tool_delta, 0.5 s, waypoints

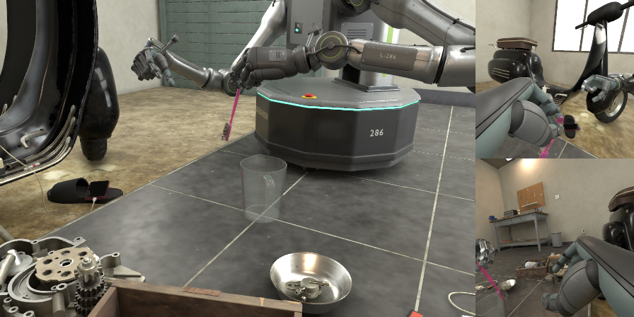R -221 159 1137, 53 57 -63, -44 -45 -77, 27, tips 18 24 148, 18 87 149, 8 52 88, -11 48 78, -26 46 71. L 12 145 979, -49 65 59, 87 37 31, 0, tips 18 -46 147, 28 -64 149, 7 -63 149, -12 -51 66, -26 -49 61. Camera 485, 0 34 94, 100 -1 0

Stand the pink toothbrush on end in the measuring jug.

R500500500500500500499t500500500i500500500m500500500r500500500l500500500 L443505447497488449499t502482493i498509496m499508496r500500500l501501501
